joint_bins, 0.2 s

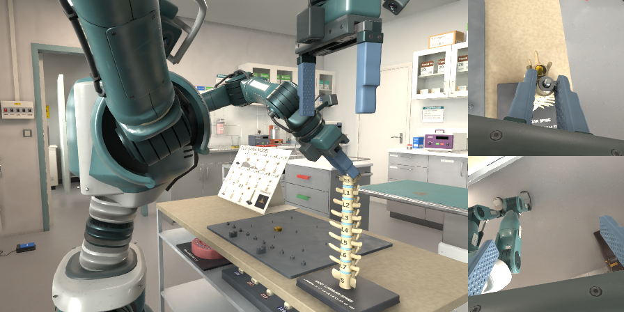R joints 29 121 2 118 -49 104 -155, 257 -384 1255, 0 0 -100, 0 -100 0, 110. L joints 111 -13 -98 88 -114 84 101, 459 -163 1131, 71 -5 -71, -7 -100 0, 21. Torso joints 453. Base. Camera 3 -739 1233, 32 94 -10, 95 -32 -1

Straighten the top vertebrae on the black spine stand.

128 128 128 128 128 128 128 255 127 141 129 142 122 111 110 41 128 128 128 128
